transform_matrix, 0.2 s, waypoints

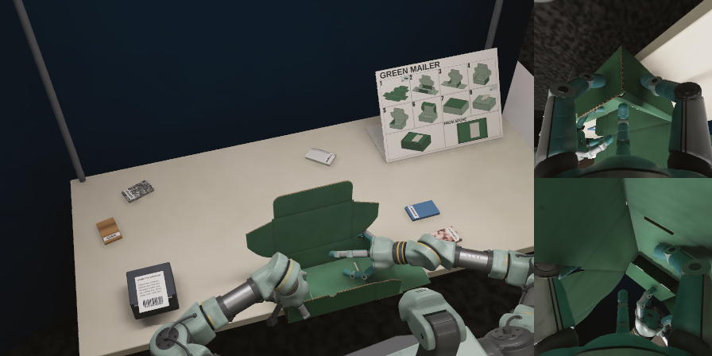R 558 -113 64, 59 72 -37, -81 57 -17, 97, tips 0 -57 146, 49 28 147, -49 28 147. L 474 64 62, 26 -25 -93, 37 92 -14, 54, tips 0 37 146, 31 -18 146, -29 -16 145. Base. Camera -369 395 1409, 67 -22 -70, -35 -93 -4
right matrix: -0.086 -0.806 0.586 0.558 -0.402 0.566 0.719 -0.113 -0.911 -0.174 -0.373 0.064; gripper: 0.097; thumb: 0.000 -0.057 0.146; index: 0.049 0.028 0.147; middle: -0.049 0.028 0.147
left matrix: -0.892 0.369 0.261 0.474 0.308 0.919 -0.245 0.064 -0.330 -0.138 -0.934 0.062; gripper: 0.054; thumb: 0.000 0.037 0.146; index: 0.031 -0.018 0.146; middle: -0.029 -0.016 0.145
base: 0.000 0.000 0.000

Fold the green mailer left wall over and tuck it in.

right matrix: -0.068 -0.803 0.593 0.559 -0.417 0.562 0.714 -0.114 -0.906 -0.199 -0.373 0.059; gripper: 0.108; thumb: 0.000 -0.056 0.146; index: 0.068 0.030 0.144
left matrix: -0.914 0.380 0.142 0.477 0.358 0.921 -0.154 0.063 -0.189 -0.090 -0.978 0.051; gripper: 0.039; thumb: 0.000 0.035 0.146; index: 0.029 -0.016 0.146; middle: -0.029 -0.016 0.146
